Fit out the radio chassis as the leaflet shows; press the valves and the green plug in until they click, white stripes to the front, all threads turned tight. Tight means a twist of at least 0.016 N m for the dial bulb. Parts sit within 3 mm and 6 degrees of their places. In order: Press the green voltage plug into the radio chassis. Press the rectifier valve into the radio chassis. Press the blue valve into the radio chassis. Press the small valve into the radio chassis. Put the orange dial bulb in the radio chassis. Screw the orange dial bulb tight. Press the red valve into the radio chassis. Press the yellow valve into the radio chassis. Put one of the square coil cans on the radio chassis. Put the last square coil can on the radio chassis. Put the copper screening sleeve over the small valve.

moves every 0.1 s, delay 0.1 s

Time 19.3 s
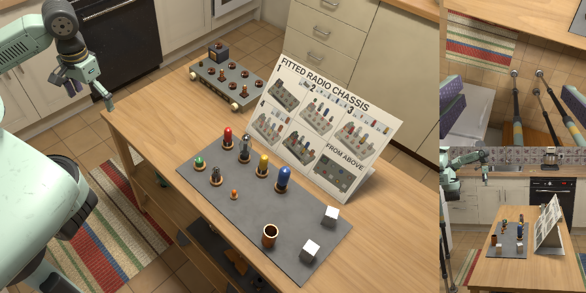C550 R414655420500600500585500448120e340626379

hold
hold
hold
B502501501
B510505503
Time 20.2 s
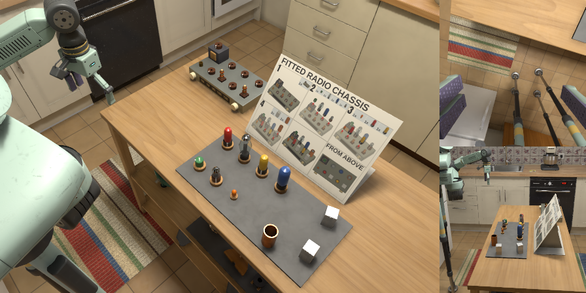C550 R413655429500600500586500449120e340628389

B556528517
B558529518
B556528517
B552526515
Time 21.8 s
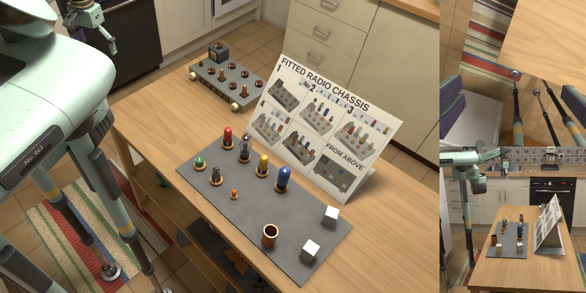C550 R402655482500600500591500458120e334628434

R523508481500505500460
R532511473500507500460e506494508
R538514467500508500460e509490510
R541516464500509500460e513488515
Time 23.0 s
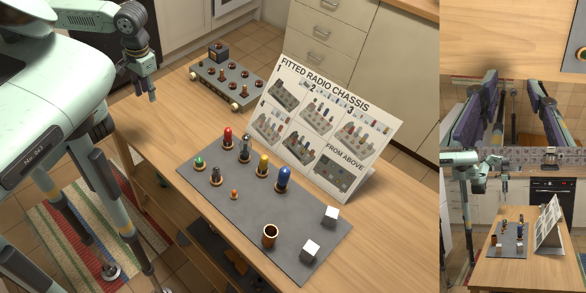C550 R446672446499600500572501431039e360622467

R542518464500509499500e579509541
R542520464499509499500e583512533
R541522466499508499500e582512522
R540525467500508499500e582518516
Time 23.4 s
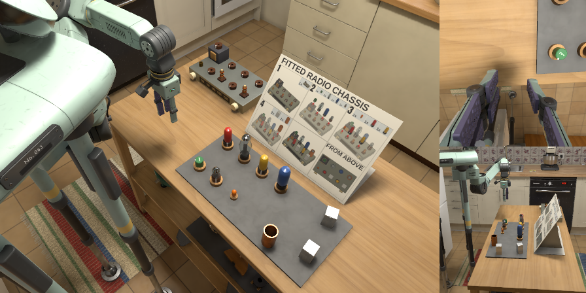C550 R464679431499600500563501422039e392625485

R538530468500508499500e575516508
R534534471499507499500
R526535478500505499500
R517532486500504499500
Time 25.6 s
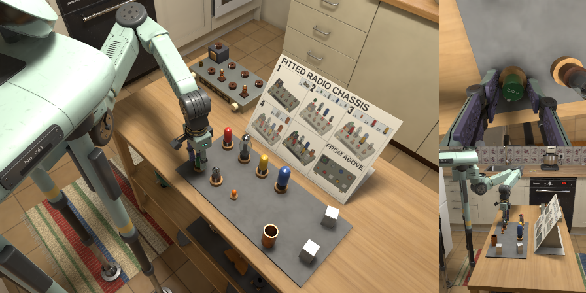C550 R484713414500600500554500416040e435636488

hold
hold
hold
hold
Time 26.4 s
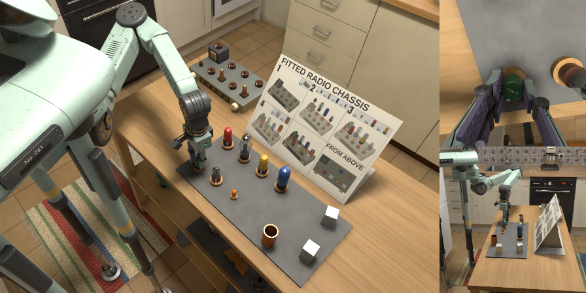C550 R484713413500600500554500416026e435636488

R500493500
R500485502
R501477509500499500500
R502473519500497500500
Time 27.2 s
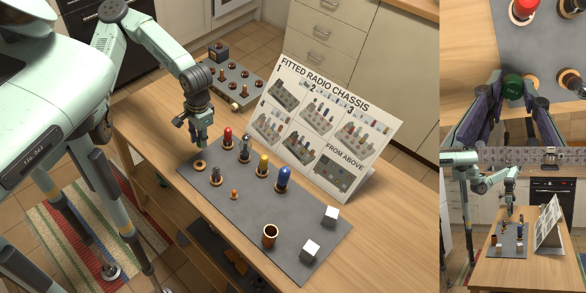C550 R486700427501600500559499419026e420634490

R507491557501493500500
R508491557501493500500
R508491556501492500500
R507491556501492500500
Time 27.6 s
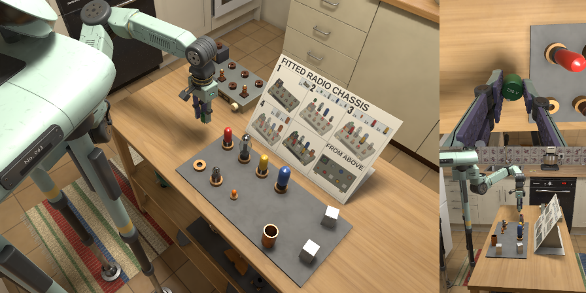C550 R489695451500600499567500426026e408636491

R507491557501493500500
R507490558501493500500
R508491555501493500500
R508491556501492500500
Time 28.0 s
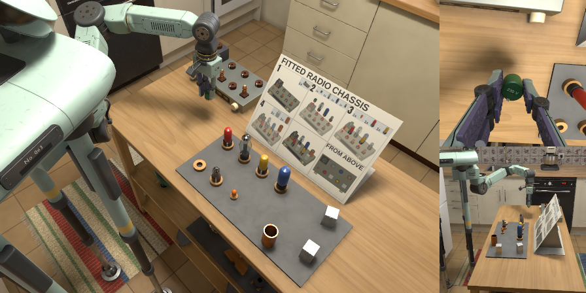C550 R491691474500600499574500433026e403637491

R508491556501493500500
R507491557501493499500
R508490557501493499500
R508491555501493500500
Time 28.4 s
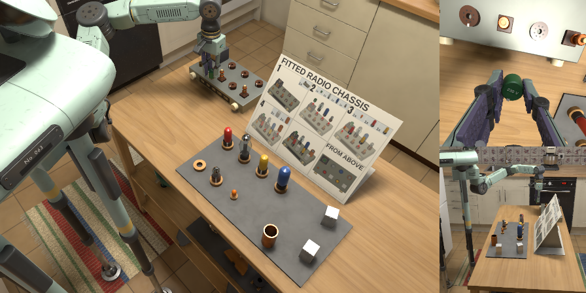C550 R494687499500600499581499441026e405638491

R508491555502493500500
R508491557502492500500
R508491556501492500500
R508491556501493500500
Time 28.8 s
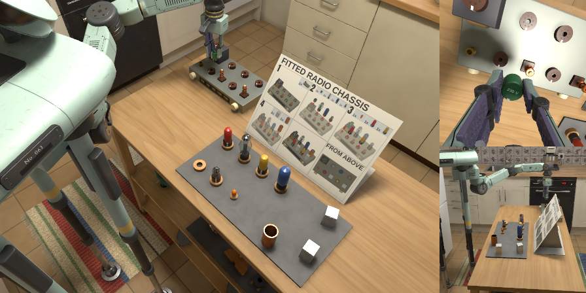C550 R497683522500600499587499450026e413638491

R508492552502493500500
R507494546502494500500
R506500533502496500500
R504507520502497500500
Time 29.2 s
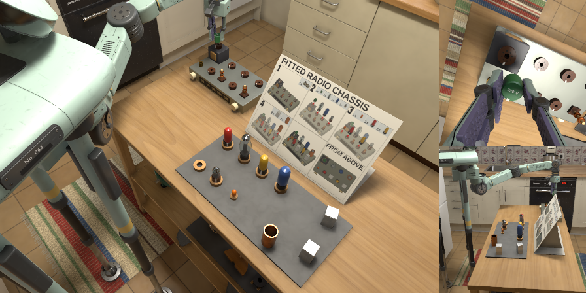C550 R499680544500600498591499459026e430638490

R502510509
R501510503
hold
hold
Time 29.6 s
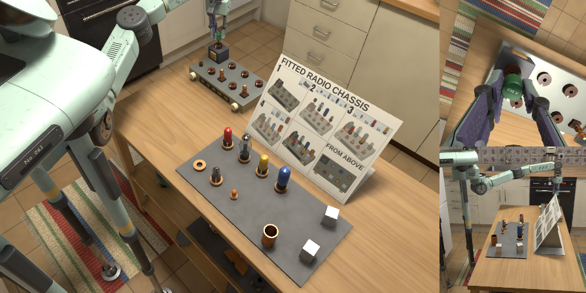C550 R500683549500600500592500462026e435640489

hold
hold
hold
R500503501
R500506501
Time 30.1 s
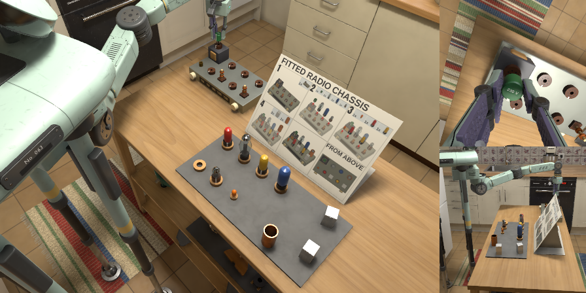C550 R500684549500600500592500462026e434640489

R500508501
R500507500
R500507500
R500508500
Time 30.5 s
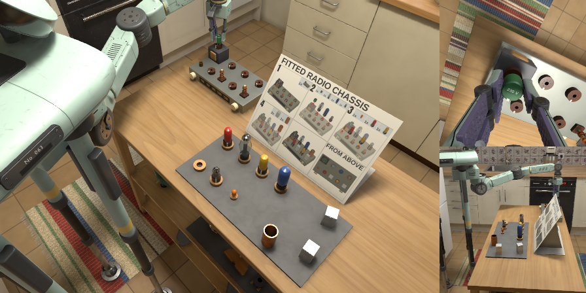C550 R500687549500600500592500462026e434641490

R500509500
R500511500
R500513500
R500515501
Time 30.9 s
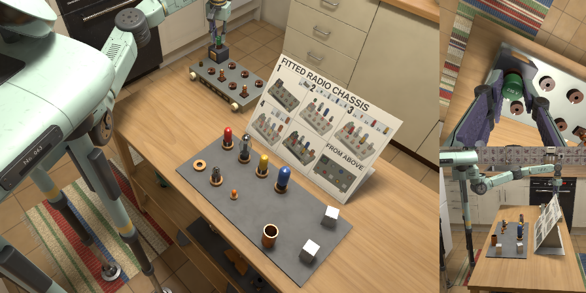C550 R500688549501600501592500462026e433642490

R500514501
hold
R500507501
R500504500
R500501500
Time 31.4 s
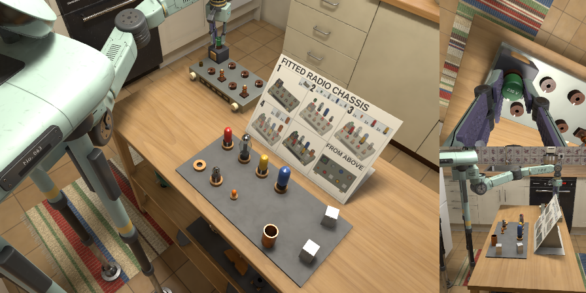C550 R500689549501600500592500462026e433643490

R500499500
R500498500
hold
hold
R500498500500500500511
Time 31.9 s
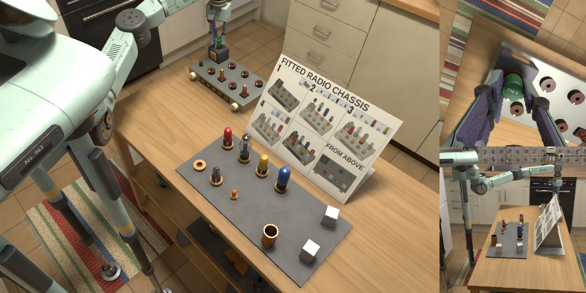C550 R500689549500600500592500462026e433643490

hold
hold
hold
hold
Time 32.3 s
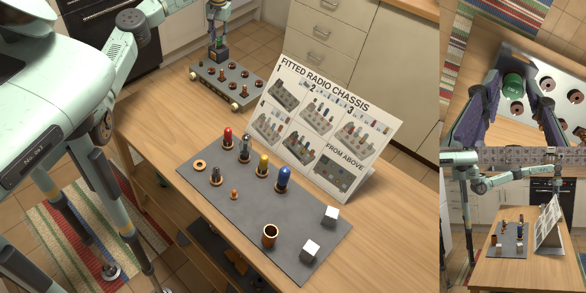C550 R500689549500600500592500462037e433642490

hold
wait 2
R500493500
R500486499
R501478495
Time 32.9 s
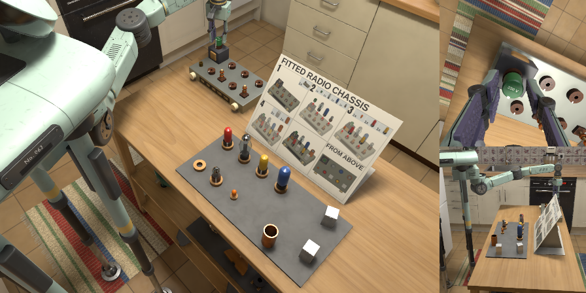C550 R500687549500600500592500462037e433642490

R502476488500502500518
R505481472500505500500
R507490457500507500500
R508497448500509500500
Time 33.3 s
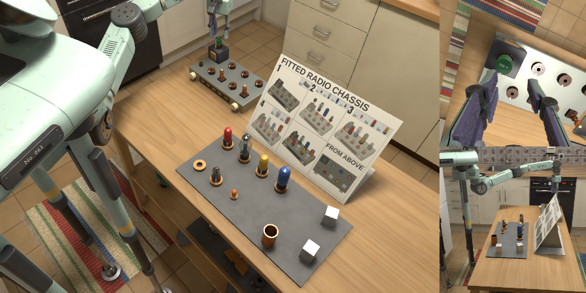C550 R501679541500600500590500457044e431637489

R508500444500510500500
R508502444499510500500
R509502443498510501500
R509502444498509501500
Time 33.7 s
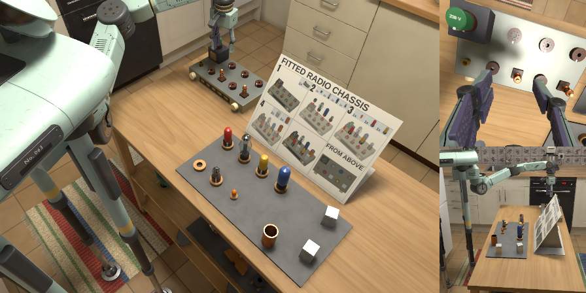C550 R505679518500600501584500445055e421635490

R509502445499509500500e497493498
R509502443499510500500e500494498
R509501442499510500500
R510501443499510500500
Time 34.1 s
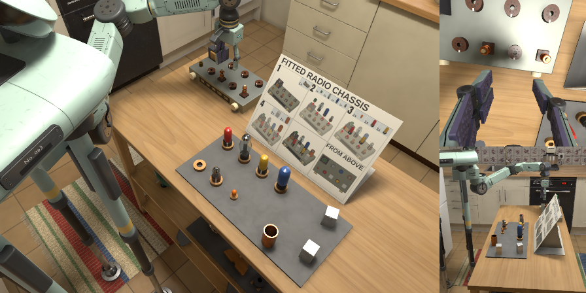C550 R509679495500600501575501434055e420633490

R510502444499510500500
R510502444499510500500
R509501445499509500500
R509501444499509500500
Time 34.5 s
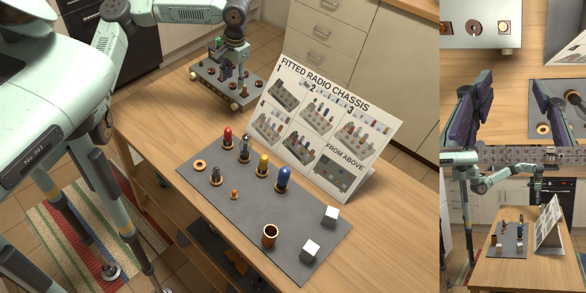C550 R513680471500600501565501424055e425632489

R509502443499510500500
R509502443499510500500
R509501445499509500500
R509501446499509500500
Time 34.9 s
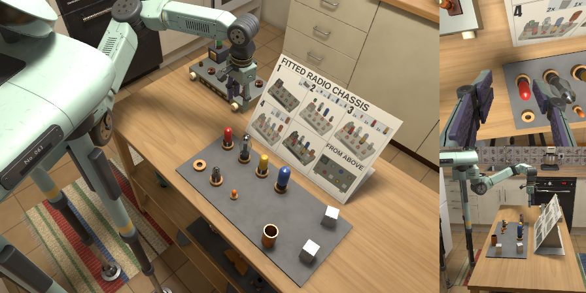C550 R517680447500600500554500416055e435630486

R509501446500510500500
R507503453500509500500
R506504461499507500500
R504506476499504500500
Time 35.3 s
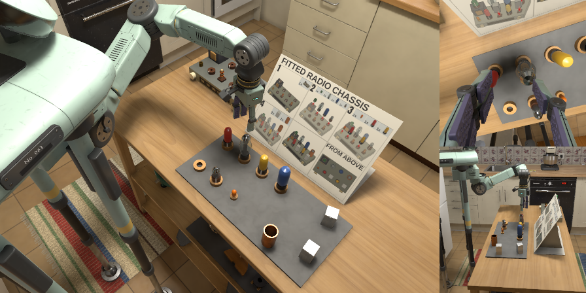C550 R521681426500600501543501410055e448629481

R502507488
R501505496
hold
hold
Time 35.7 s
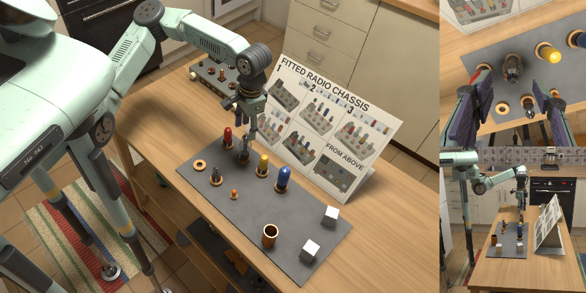C550 R522683421500600500540500409055e452629479

R500505500
R500512500
R500520501
R500526501
R499529500
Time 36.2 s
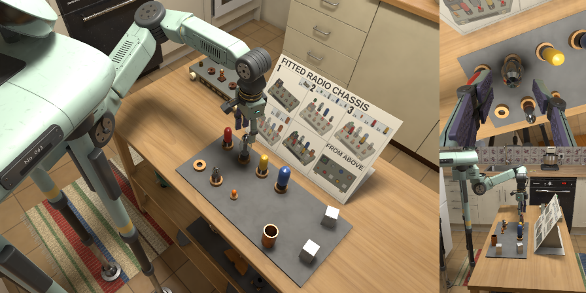C550 R522688421500600500540500409055e453632479

R500529499e501510503
R500525500
R500520500
R500513500
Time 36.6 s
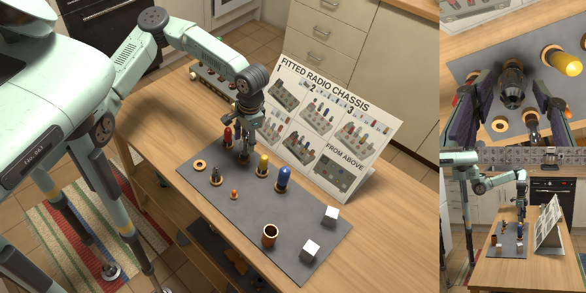C550 R522700421500600500540500409055e454636480

R500508500
hold
R500501500
R500500500500501500477
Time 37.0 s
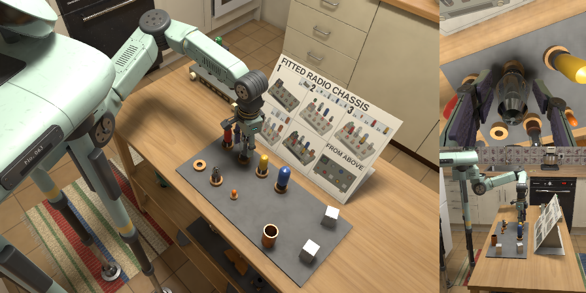C550 R522704421500600500540500409055e454638481

hold
hold
hold
hold
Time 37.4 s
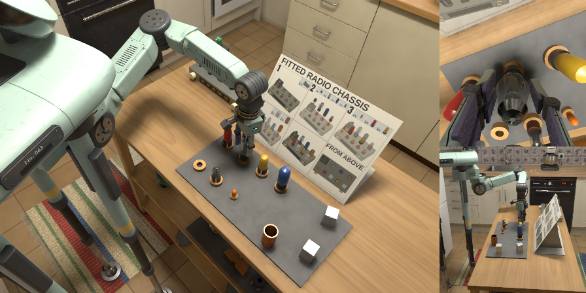C550 R522704421500600500540500408041e454638481

hold
hold
hold
hold
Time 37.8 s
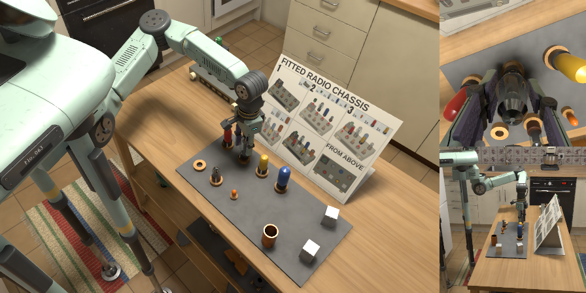C550 R522704421500600500540500408040e454638481

hold
R500493500
R500485501
R500473503500499500500
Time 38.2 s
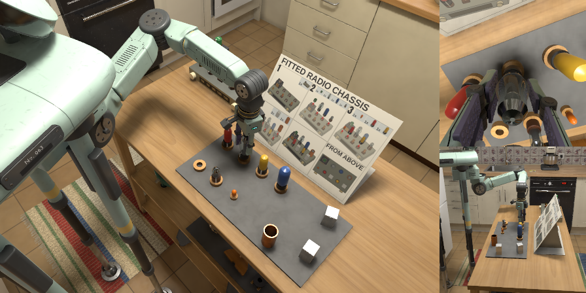C550 R522702421500600500540500408040e454638481

R499464507
R499458517500498500500
R498458528500496500500
R498465540500495500500
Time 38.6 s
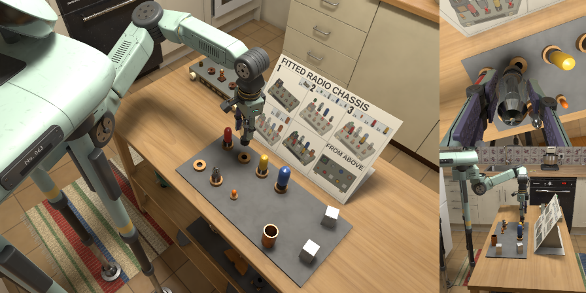C550 R521687427500600500542500409040e450632481

R497475548500494500500
R497483553500493500500
R497489555500493500500
R497495555501493500500
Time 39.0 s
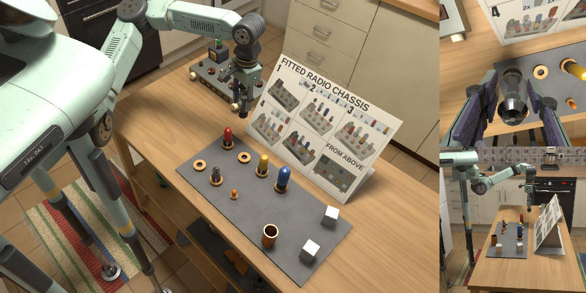C550 R520677447501600499550499413040e440629484

R497499556501493501500
R497501555501493500500
R497503555501493500500
R496505556501493500500
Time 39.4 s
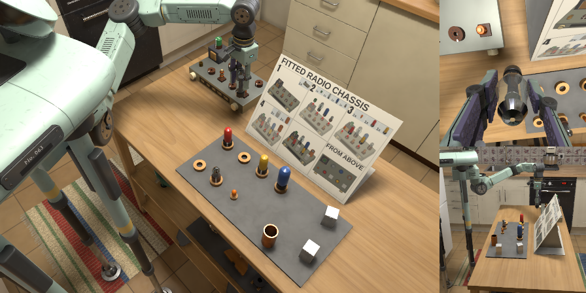C550 R518676470500600499559499419040e432631487

R496507557500492500500
R497507557501492500500
R497507555501493500500
R497506554501493500500
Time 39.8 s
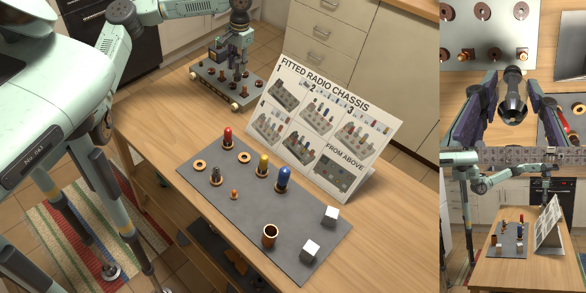C550 R516679494500600499567500426040e428634489

R497507555501493500500
R498507555501493499500
R497507555501493499500
R497506551501494500490
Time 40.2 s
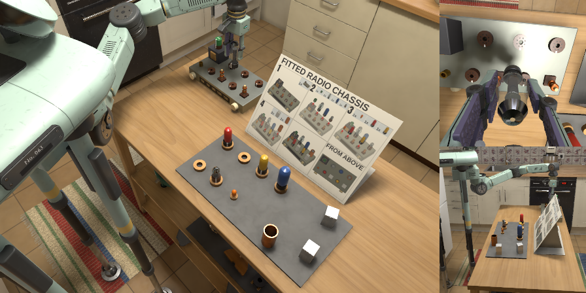C550 R515682517500600499574499433040e430637489

R498507543501494500500
R500510530502496500500
R501512516502498500500
R501512506
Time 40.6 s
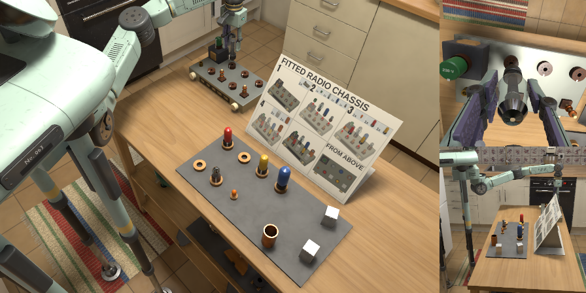C550 R513685533500600499579500438040e436640489

R501509502
R500505500
hold
hold
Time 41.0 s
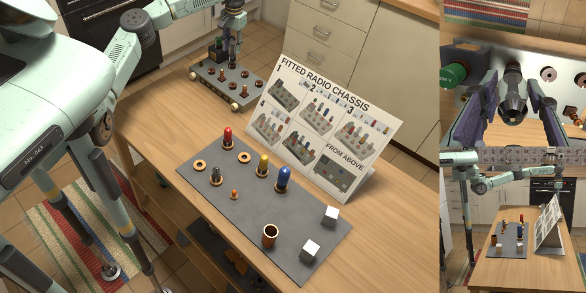C550 R514688534500600500579500439040e437642489

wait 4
R501500499
hold
hold
hold
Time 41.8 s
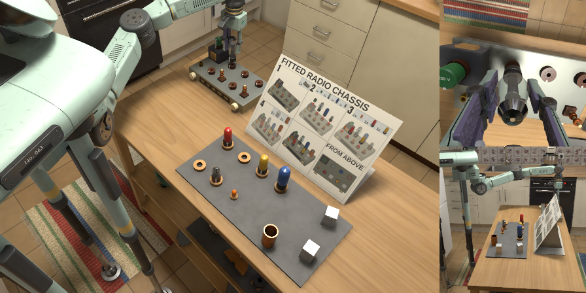C550 R514688534500600500579500439040e437642489

R500502500
R500504500
R500506500
R500507500
